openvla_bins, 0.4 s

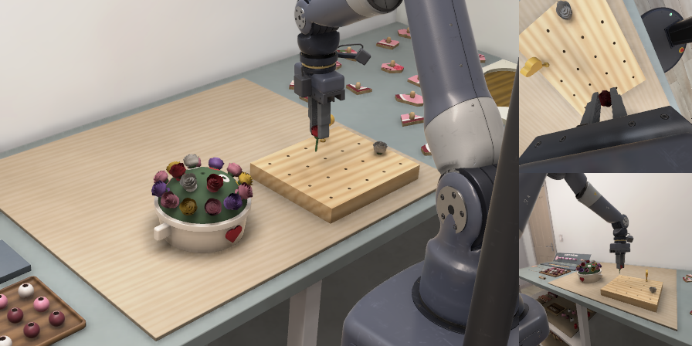R 114 -83 1641, 4 89 45, 44 39 -81, 20. Base. Camera 881, 3 -87 -50

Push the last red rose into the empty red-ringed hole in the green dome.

66 126 90 104 134 143 31 128 128 128
